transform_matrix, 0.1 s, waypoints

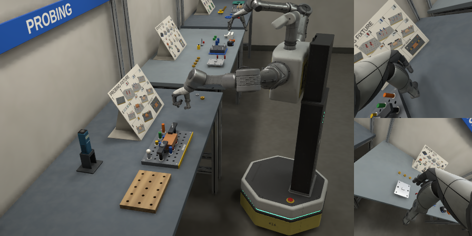R 508 -443 298, 0 0 -100, 100 0 0, 104, tips 9 -10 133, 25 112 135, 7 113 135, -11 113 131. L 514 447 95, 0 1 -100, -100 6 0, 17, tips 16 -27 122, 18 -74 124, 7 -47 80, -11 -44 71. Base. Camera -311 1986 1000, 43 -76 -48, -89 -46 -5
right matrix: 0.000 1.000 -0.002 0.508 1.000 0.000 -0.001 -0.443 -0.001 -0.002 -1.000 0.298; gripper: 0.104; thumb: 0.009 -0.010 0.133; index: 0.025 0.112 0.135; middle: 0.007 0.113 0.135; ring: -0.011 0.113 0.131
left matrix: -0.063 -0.998 -0.004 0.514 -0.998 0.063 0.006 0.447 -0.006 0.005 -1.000 0.095; gripper: 0.017; thumb: 0.016 -0.027 0.122; index: 0.018 -0.074 0.124; middle: 0.007 -0.047 0.080; ring: -0.011 -0.044 0.071
base: 0.000 0.000 0.000

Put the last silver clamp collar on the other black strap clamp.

right matrix: -0.001 1.000 -0.001 0.509 1.000 0.001 0.000 -0.443 0.000 -0.001 -1.000 0.298
left matrix: -0.188 -0.982 -0.005 0.541 -0.982 0.188 -0.002 0.321 0.003 0.004 -1.000 0.083; gripper: 0.018; index: 0.018 -0.074 0.123; middle: 0.007 -0.047 0.079; ring: -0.011 -0.044 0.070
base: 0.000 -0.001 0.000
